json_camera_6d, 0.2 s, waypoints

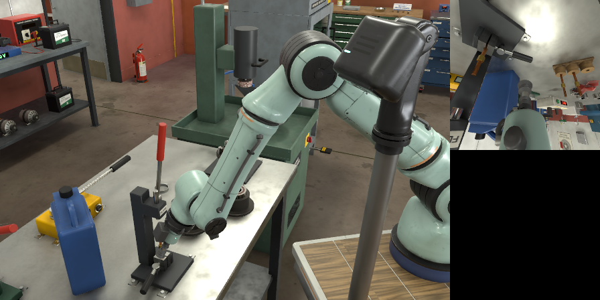R -156 252 975, -46 80 38, 37 57 -74, 40. Camera 1627, 0 -88 -47
{"arm": {"position": [-0.156, 0.252, 0.975], "rotation": [0.806, 0.202, 0.556, 0.367, 0.566, -0.738], "gripper": 0.040}}

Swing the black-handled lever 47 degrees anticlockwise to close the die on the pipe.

{"arm": {"position": [-0.163, 0.259, 0.978], "rotation": [0.807, 0.197, 0.557, 0.367, 0.572, -0.734], "gripper": 0.040}}
